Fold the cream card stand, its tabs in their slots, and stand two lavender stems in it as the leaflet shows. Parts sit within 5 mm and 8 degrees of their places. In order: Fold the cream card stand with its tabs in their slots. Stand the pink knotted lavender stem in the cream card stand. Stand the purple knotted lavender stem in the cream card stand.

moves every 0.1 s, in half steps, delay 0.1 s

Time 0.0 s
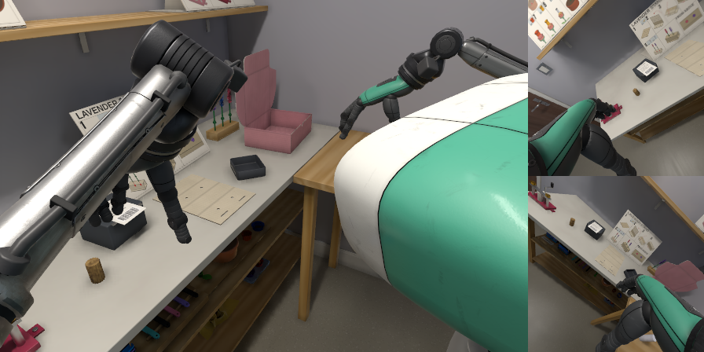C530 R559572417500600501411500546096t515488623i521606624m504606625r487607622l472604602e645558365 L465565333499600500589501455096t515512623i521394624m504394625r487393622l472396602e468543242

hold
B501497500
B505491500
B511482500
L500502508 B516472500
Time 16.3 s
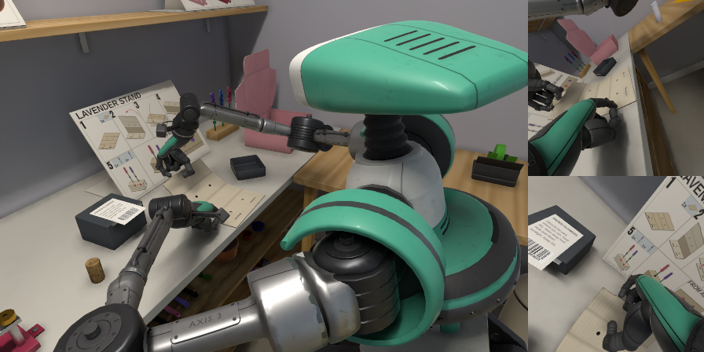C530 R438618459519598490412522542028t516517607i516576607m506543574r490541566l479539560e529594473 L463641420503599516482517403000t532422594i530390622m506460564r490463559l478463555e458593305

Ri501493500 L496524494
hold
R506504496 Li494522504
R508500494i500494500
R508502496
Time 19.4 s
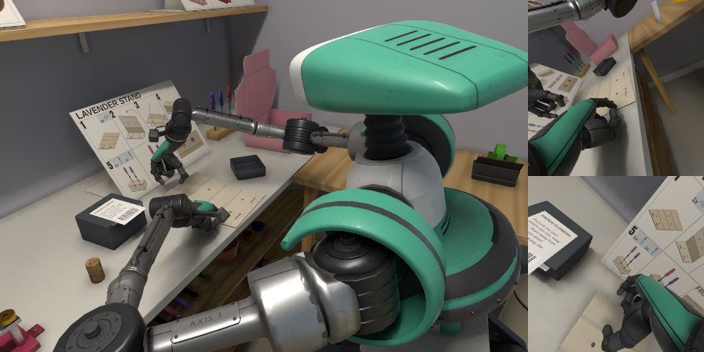C530 R432623461520597490412522541047t518507619i517592622m505548599r490541566l479539560e525594469 L463640420503599516482516403000t532422594i528391621m506460564r490463559l478463555e458593305

Ri504506501m501543516
Rt499494499i503502499m501525501 L494526496i496519505
Rt500497499m501511499
hold
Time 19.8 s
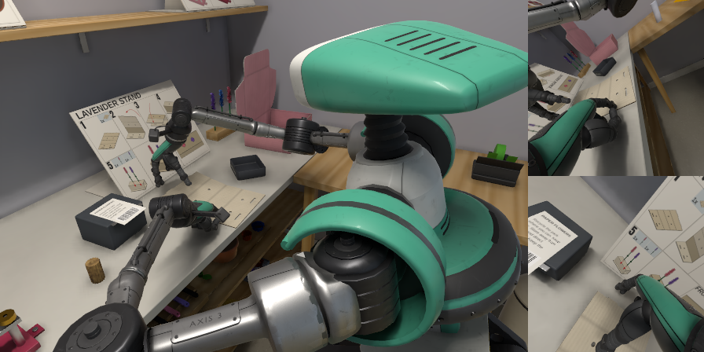C530 R432622461520597490412522541096t515489623i523601626m506602625r490541566l479539560e525594469 L463640420503599516482516403000t532422594i529391622m506460564r490463559l478463555e458593305

Rt500502500i501502499m500500501
R498508502m500498500 Li496519504
R498512502t500504501i500500499m500496500
R498516502t500506502i500502499m500499500r500500499 Li496518504
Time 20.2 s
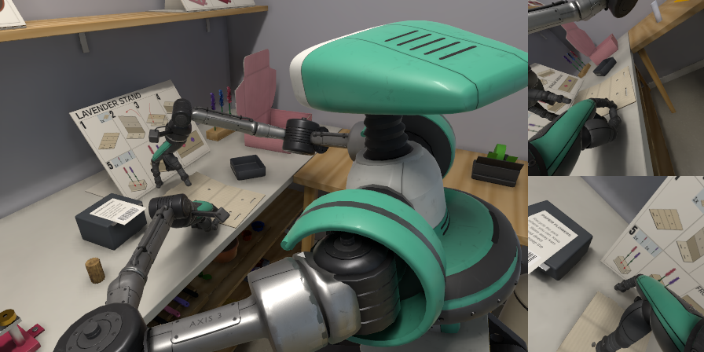C530 R432623461520597490412522541096t515490623i523599626m506604625r490541566l479539560e525594469 L463640420503599516482516403000t532422594i529391622m506460564r490463559l478463555e458593305

R498518500t500504501i500505499m500499500
R498520500502502502500t500503500i501502498m500495500
R498520500t500504500
R498522500i500497500m500495500
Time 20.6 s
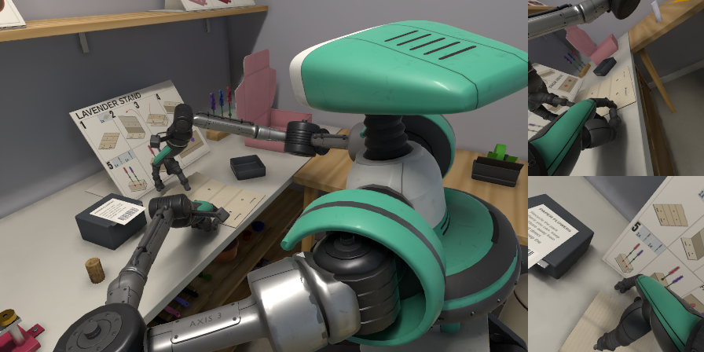C530 R432627461519598491412521542089t515496625i524599626m506600625r490541566l479539560e526596469 L463640420503599516482516403000t532422594i529391621m506460564r490463559l478463555e458593305

R498520502t500505500i500495500m500495500
R498516502i500494500m500495500
R500514500500502500500t499504500m500495500 Li496517504
R500510500t499504500i500495500m500495500
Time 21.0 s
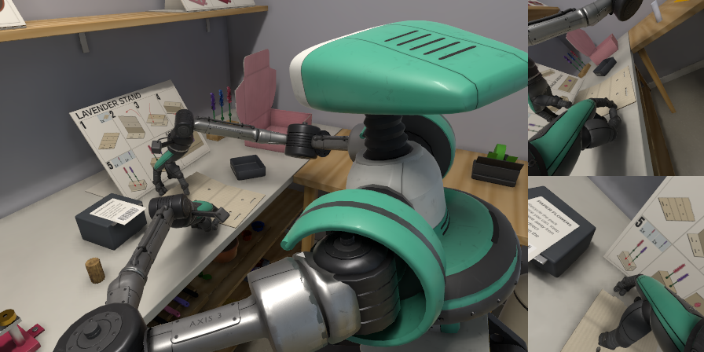C530 R432630461519598491412521542077t516501625i524593625m506594625r490541566l479539560e527598469 L463640420503599516482516403000t532422594i529391621m506460564r490463559l478463555e458593305

R500506500t500510500i500495500m500495500r500500499l500500499
R500504500t500499500i500499500m500499500r500499500l500499500e504496508
R500506502t500502500i500496500m500495500r500500501e504496508
R500506502t500503500i500495500m500495500r500500501e504500504
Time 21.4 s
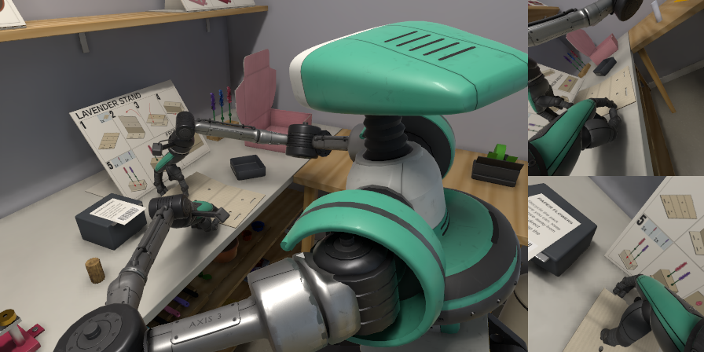C530 R433631461519598491412521543069t515506625i524589625m506589625r490540566l479539559e527598470 L463641420503599516482516403000t532422594i529390621m506460564r490463559l478463555e458593305

Rt500503500m500495500e504502500 Li496517505
R500504500t500503500i500495500m500495500
R500506500t500503500i500495500m500495500
R500506500i500495500m500495500
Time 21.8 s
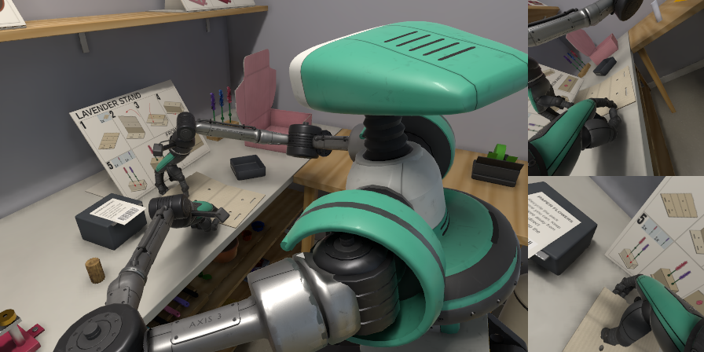C530 R433631461519598491412521543058t515509625i524583625m506582625r490540566l479539560e528598470 L463640420503599516482516403000t532422594i529390621m506460564r490463559l478463555e458593305

R500506500500500502500t500503500i500496500
R504506498502500508500t500503500m500498500
R508508498506500514500t500504500i500501500
R510510498512500522500i500498500m500498500
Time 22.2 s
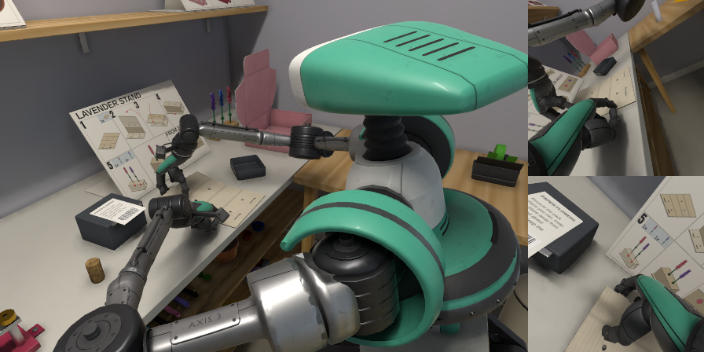C530 R434632460514599493411516543051t515513625i524579625m506578625r490540566l479539560e530600472 L463641420503599516482516403000t532422594i529390621m506460564r490463559l478463555e458593305

R512510496514500528500t501509499i499494500m500495499r500500497l500501498
R512508494514500532500t501514498i499490499m500493498l501500497
R512510494514500532500t501512498i499490499r500500497l501500497
R512512494514500530500t501508499i499491499m500496499r500500497l501501497
